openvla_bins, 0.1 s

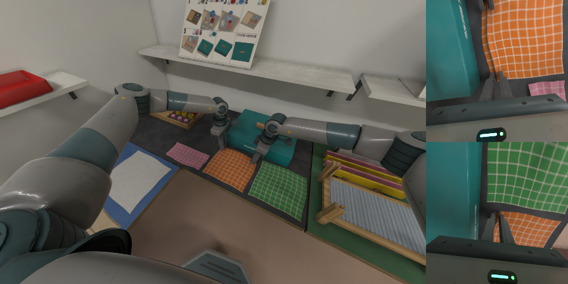R 217 97 750, -12 64 76, -50 62 -60, 13. L 59 30 815, 13 75 65, -51 62 -60, 13. Base. Head 18 45. Camera 1375, 0 -70 -71

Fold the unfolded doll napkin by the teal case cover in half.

128 128 128 128 128 128 20 128 129 127 128 128 128 19 128 128 128 128 128
